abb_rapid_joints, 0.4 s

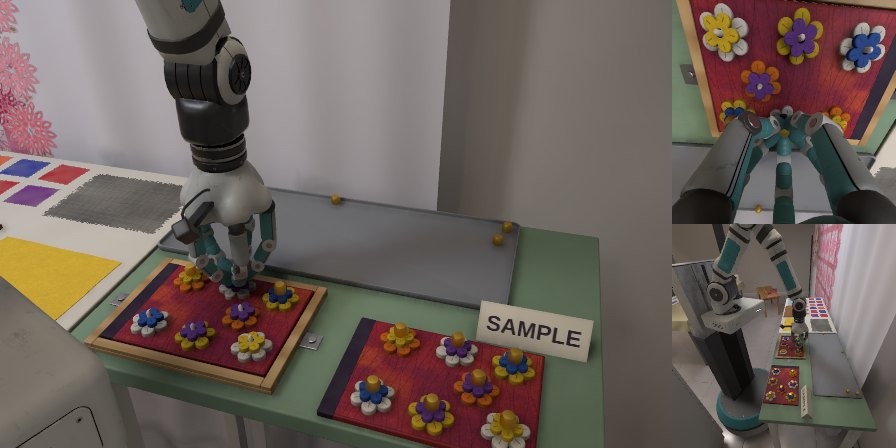R joints -19 29 127 0 23 -43, 440 135 45, 0 0 -100, 47 88 0, 8, tips 0 -12 146, 12 -4 146, 8 10 146, -7 9 146, -11 -3 146. Torso joints 696. Base. Camera 65 -366 491, 63 56 -53, 65 -76 -3
MoveAbsJ [-19.4,29.0,127.5,0.3,23.4,-43.0], vmax, fine, tool0;
g_MoveTo 8.3;
Set_thumb [0.0,-12.2,145.9];
Set_index [12.0,-3.7,146.3];
Set_middle [7.7,9.9,146.0];
Set_ring [-7.0,9.3,145.5];
Set_little [-11.1,-3.3,146.2];
Set_torso [695.6];
Set_base [0.0,0.0,0.0];

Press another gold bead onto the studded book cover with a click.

MoveAbsJ [-19.4,29.7,127.5,0.3,22.7,-43.0], vmax, fine, tool0;
g_MoveTo 0.0;
Set_thumb [0.0,2.3,136.3];
Set_index [-8.8,3.1,132.3];
Set_middle [-5.3,-8.1,131.3];
Set_ring [5.1,-7.2,132.0];
Set_little [10.9,2.6,130.7];
Set_base [-0.1,0.0,0.0];
